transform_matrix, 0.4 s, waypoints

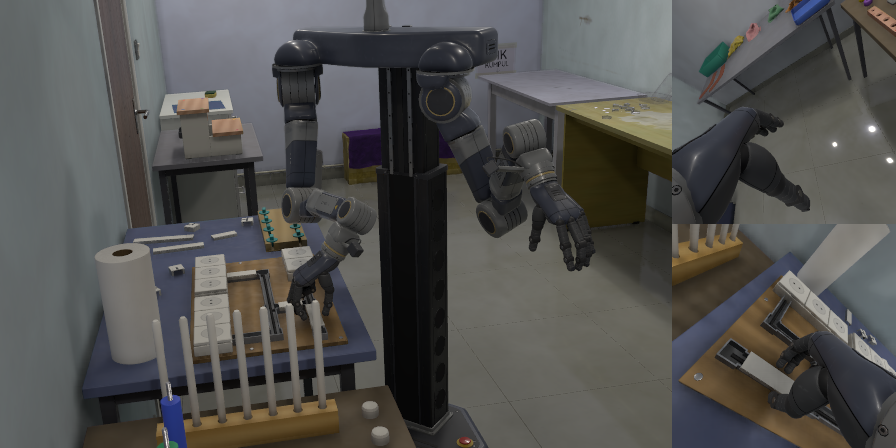R 403 46 36, -1 0 -100, 73 -68 -1, 34, tips 15 21 125, 23 70 125, 6 70 125, -10 42 58, -22 40 52. L 268 538 215, 0 0 -100, -50 -87 0, 96, tips 15 12 123, 21 -106 124, 4 -106 125, -13 -107 122, -28 -104 102. Base. Camera 1607 1015 772, -76 -56 -33, -58 81 -6
right matrix: 0.683 0.731 -0.006 0.403 0.731 -0.683 0.003 0.046 -0.002 -0.006 -1.000 0.036; gripper: 0.034; thumb: 0.015 0.021 0.125; index: 0.023 0.070 0.125; middle: 0.006 0.070 0.125; ring: -0.010 0.042 0.058; little: -0.022 0.040 0.052
left matrix: 0.868 -0.496 0.000 0.268 -0.496 -0.868 0.003 0.538 -0.001 -0.002 -1.000 0.215; gripper: 0.096; thumb: 0.015 0.012 0.123; index: 0.021 -0.106 0.124; middle: 0.004 -0.106 0.125; ring: -0.013 -0.107 0.122; little: -0.028 -0.104 0.102
base: 0.000 0.000 0.000

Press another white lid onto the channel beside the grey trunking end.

right matrix: 0.683 0.731 -0.005 0.397 0.731 -0.683 0.003 0.051 -0.002 -0.006 -1.000 0.049; thumb: 0.015 0.022 0.124; index: 0.023 0.071 0.125; ring: -0.010 0.041 0.065; little: -0.021 0.040 0.058
left matrix: 0.869 -0.496 0.001 0.268 -0.496 -0.869 0.003 0.538 -0.001 -0.003 -1.000 0.215
